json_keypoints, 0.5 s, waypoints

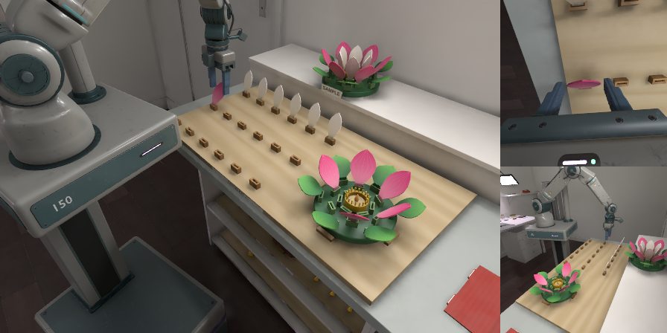R 15 520 85, -1 -5 -100, 97 -22 0, 61. Base. Camera 689 -186 549, -48 61 -63, 79 61 -2
{"arm": {"points": [16.3, 525.3, 204.7, -24.2, 528.7, 84.8, 54.4, 510.6, 84.8]}, "base": [0.0, 0.0, 0.000]}

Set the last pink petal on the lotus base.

{"arm": {"points": [16.4, 524.5, 192.4, -24.1, 528.0, 72.5, 54.5, 509.9, 72.6]}, "base": [0.2, 0.1, 0.000]}
